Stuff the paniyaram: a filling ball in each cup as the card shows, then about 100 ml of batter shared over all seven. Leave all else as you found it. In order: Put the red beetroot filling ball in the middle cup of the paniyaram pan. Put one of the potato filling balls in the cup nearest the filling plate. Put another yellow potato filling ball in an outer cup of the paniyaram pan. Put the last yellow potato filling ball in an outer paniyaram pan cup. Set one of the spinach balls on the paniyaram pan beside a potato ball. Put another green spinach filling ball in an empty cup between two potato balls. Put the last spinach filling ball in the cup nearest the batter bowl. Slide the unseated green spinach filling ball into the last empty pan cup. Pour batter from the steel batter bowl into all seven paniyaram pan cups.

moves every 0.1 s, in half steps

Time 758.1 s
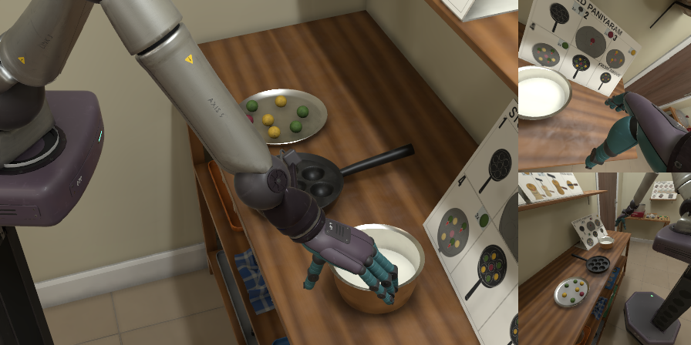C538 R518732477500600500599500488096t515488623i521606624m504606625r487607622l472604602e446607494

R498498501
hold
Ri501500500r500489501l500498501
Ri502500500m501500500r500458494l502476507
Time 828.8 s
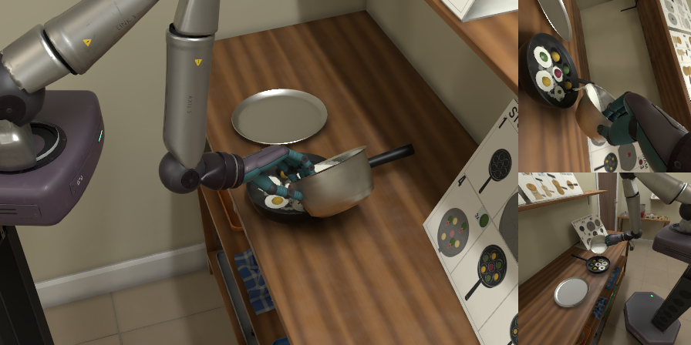C538 R502745548569571487548468581000t516541624i522553625m504554625r488558621l473569609e467631549

R532496537499500498500
R529496532
R521494524
R512494513
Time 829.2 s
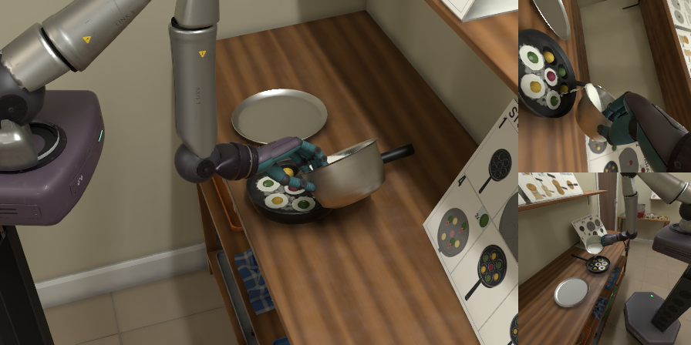C538 R507745554569571487548469582000t516541624i522553625m504554625r488558621l473569609e465629552

hold
hold
hold
R496496507
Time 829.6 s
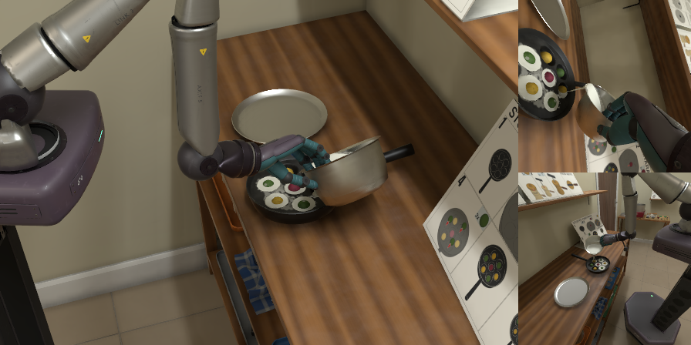C538 R508745555569572487548469582000t516541624i522553625m504554625r488558621l473569609e465629552

R492496517501500496500
R488496532
R484496543
R482496550t499530484i498482492m501492496l498496499e483498538
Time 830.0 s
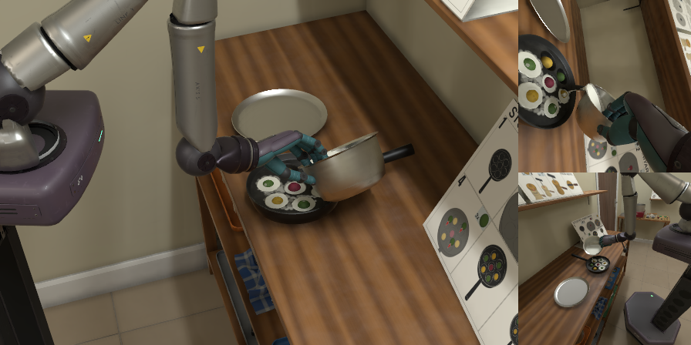C538 R507745559569571486548469582000t516541624i522553625m504554625r488558621l473569609e464629555

R482496550e482498536
R482496544
R486496533
R492496517
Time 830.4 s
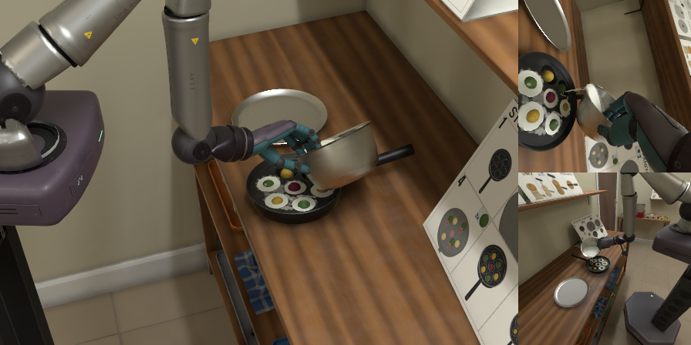C538 R505745567569571486548469582000t515541624i520553625m505553625r488558621l472568609e461628560

hold
hold
hold
R490496501499500496500
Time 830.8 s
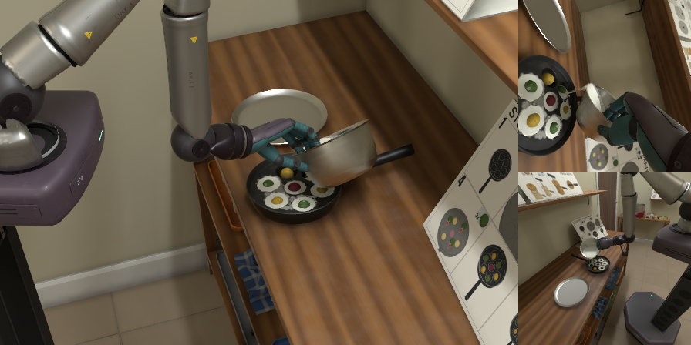C538 R505745568569571486548469582000t515541624i520553625m505553625r488558621l472568609e461628560

R480494503
R465496507
R453496510
R447496512t500530484i499482491m500493496r500495498l500496500
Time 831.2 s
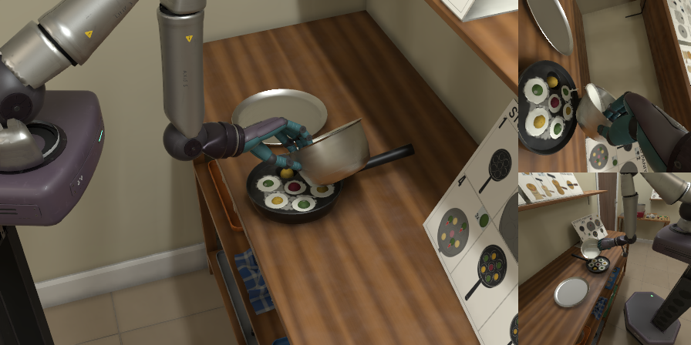C538 R500745569570570485548469582000t515541624i520553625m505553625r488557621l472568609e460629562

R446496514
R453496510499500496500
R463496508
hold
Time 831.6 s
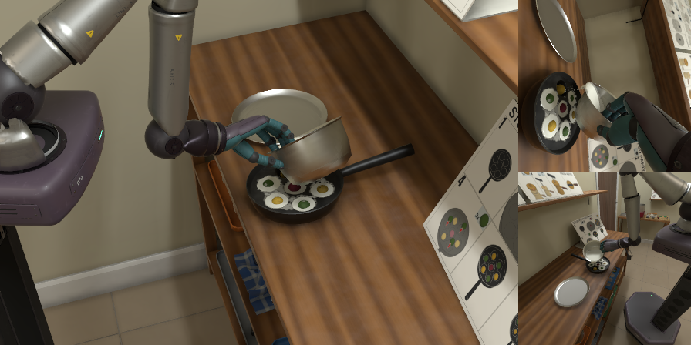C538 R493745571570570485548470583000t516540624i523552625m504553625r488558621l474569609e459630566

hold
hold
R496496499
hold
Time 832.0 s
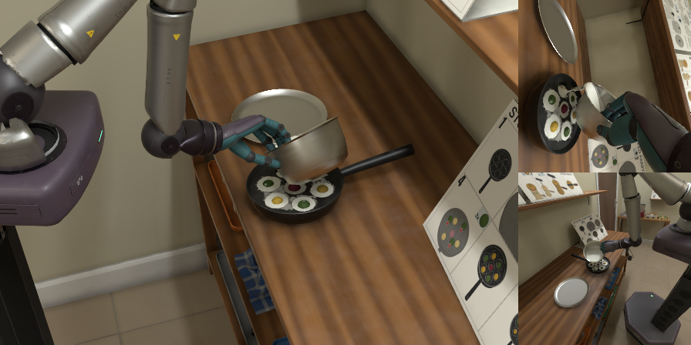C538 R492745571570570485548470583000t516540624i523552625m504553625r488558621l474568609e458630566

hold
hold
hold
hold
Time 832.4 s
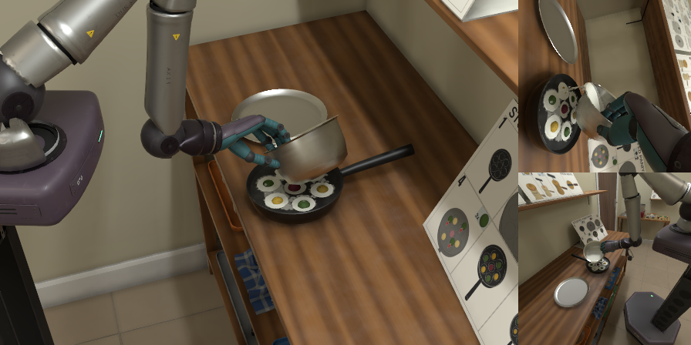C538 R491745572570570485548470583000t516540624i523552625m504553625r488558621l474568609e458630567

hold
R498494499
hold
hold
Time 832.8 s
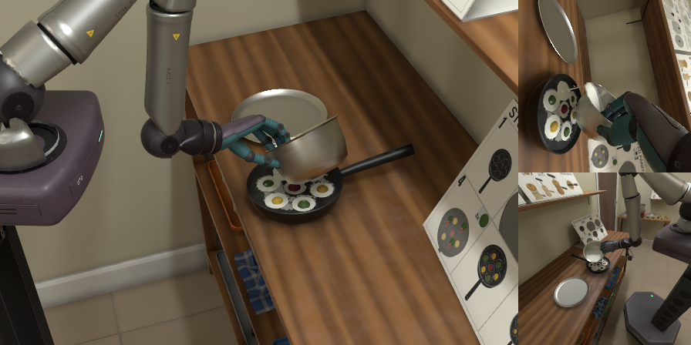C538 R491745572570570485548470583000t516540624i523552625m504553625r488558621l474568609e458630566

hold
hold
R499496496506500500500
R500496494514500505500
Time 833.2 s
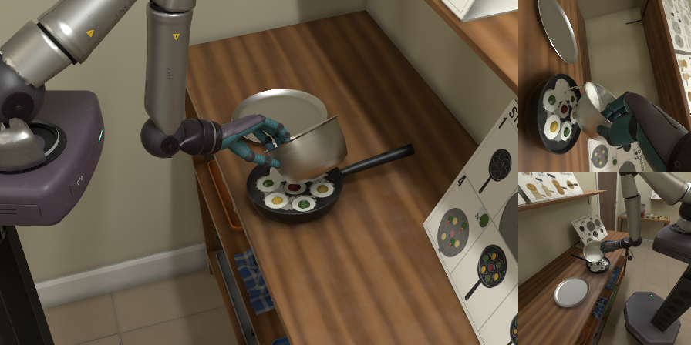C538 R491745572570570485548470582000t516540624i523552625m504553625r488558621l474568609e458630566

R502496491519500510500
R502496491524500512500
R502496491524500512500
R502498491522500513500
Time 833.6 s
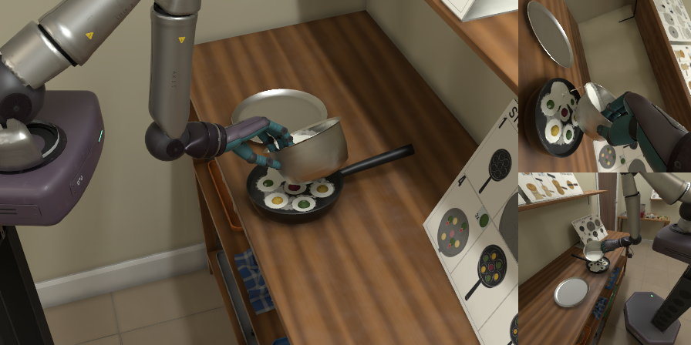C538 R492745571565576493550464579000t516540624i523552625m504553625r488558621l474568609e461629561

R503496487517502510500
R506494482514504507500
R509492473514508505500
R511490464514510505500t500531484i496482491r501494497
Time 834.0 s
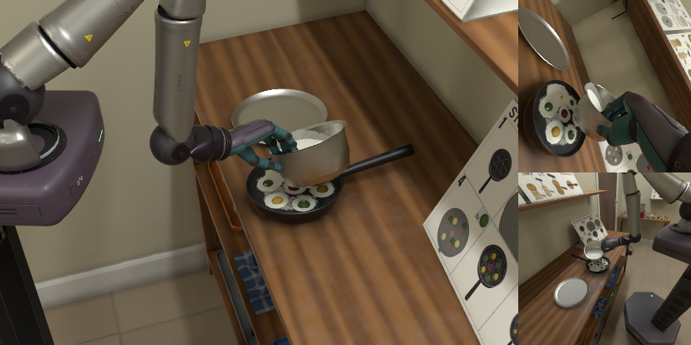C538 R493745568560580499554461574000t516540624i523552625m504553625r488558621l474568609e463628556

R515490455516512506500
R519488447519514508500
R522490443521518509500
R525490438521518509500r500496498
